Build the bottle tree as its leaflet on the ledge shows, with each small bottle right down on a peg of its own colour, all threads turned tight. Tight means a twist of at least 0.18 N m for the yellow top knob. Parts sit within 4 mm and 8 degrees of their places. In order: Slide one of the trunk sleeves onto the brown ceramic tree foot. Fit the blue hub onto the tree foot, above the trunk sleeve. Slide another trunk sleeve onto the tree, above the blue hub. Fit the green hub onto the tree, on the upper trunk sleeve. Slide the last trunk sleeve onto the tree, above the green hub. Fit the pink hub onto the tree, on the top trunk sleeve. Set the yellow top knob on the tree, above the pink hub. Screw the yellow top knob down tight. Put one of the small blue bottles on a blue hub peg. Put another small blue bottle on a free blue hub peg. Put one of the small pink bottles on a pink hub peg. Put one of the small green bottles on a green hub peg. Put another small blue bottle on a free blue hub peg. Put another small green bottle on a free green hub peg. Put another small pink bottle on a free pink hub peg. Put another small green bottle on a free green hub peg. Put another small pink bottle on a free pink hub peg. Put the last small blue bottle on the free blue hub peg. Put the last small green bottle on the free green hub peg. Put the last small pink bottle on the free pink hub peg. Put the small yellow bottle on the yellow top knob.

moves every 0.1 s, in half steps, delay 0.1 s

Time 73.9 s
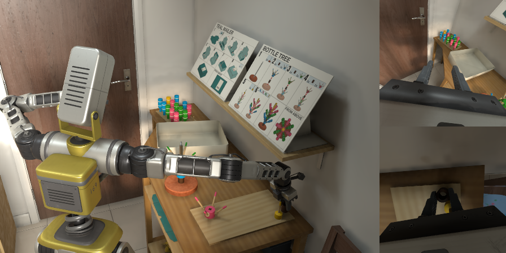C528 R605744540525596515550500414028e535666495 L398663627533546583593500463046e310654589

R496470504502490496500
R489478511503482494500
R472480523501474490500
R454476536501470488500
R435472546501468490500
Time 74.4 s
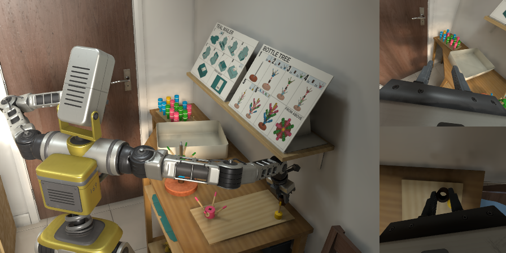C528 R601737544529594520563497423028e534666487 L398663627532546583593500463046e310654589

R421472551499466492500
R413472552499468492500
R409470550499472494500
R407468546498474496500
R406468543498476496500
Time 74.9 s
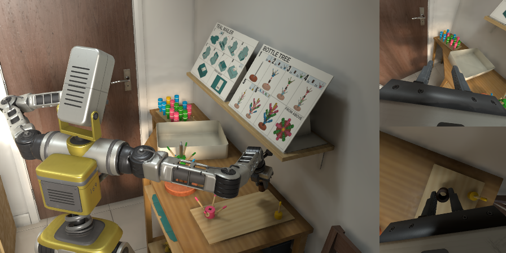C528 R579729557529591528582491444028e531667478 L398663627532546583593500463046e310654589

R406466539498476498500
R404464535496476498500
R405462531496478498500
R405458527496478500500
R403456523496478502500
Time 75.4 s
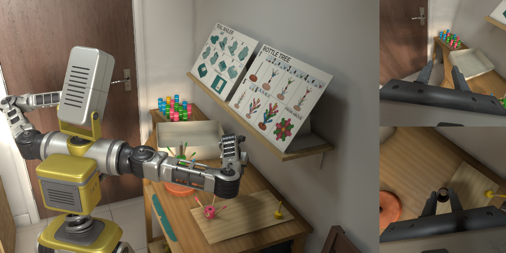C528 R550718567525591531593486465028e531666478 L398663627532546583593500463046e310654589

R404454519496478502500
R406450515496476502500
R407448511496476502500
R407444509496478502500
R409444508496478504500
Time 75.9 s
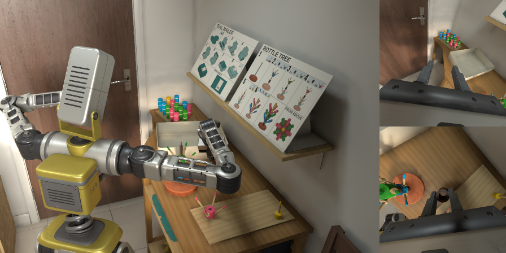C528 R524704571518593533598486486028e533664484 L398663627532546583593500463046e310654589

R409442508495476506500
R409440508495474508500
R411438512495472510500e505472557
R414442520495472510500e504462565
R425452533495472512500
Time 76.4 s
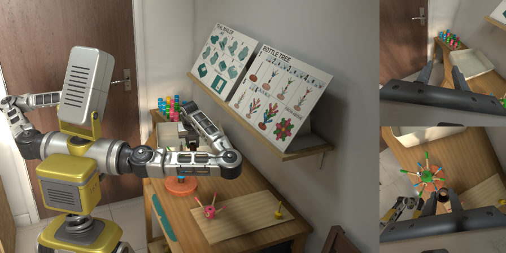C528 R502689573506595532599491508028e535660495 L398662627532546583593500463046e310654589

R438468542495474514500
R458482538497480510500
R477492528499488506500
R491496515
hold
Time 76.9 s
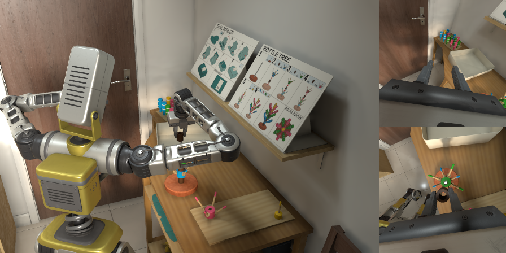C528 R490683582492596528596500526028e534653511 L398663627532546583593500463046e310654589

hold
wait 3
R503504510
R504508520
R506518525500498502500
R506526525
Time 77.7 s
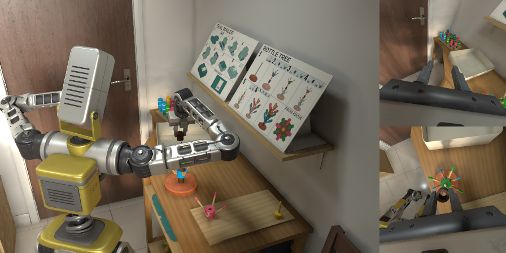C528 R490684584492596528597500526028e534653512 L398663627533546583593500463046e310654589

R505530514
R501532506
R500534500
R500534498
R500538498
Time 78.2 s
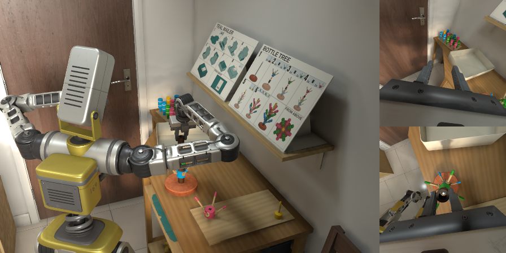C528 R491693587491595529596501527028e534656512 L398663627533546583593500463046e310654589

R500544500
R500554500
R500562500e500510496
R500552500
R500532500500500500512
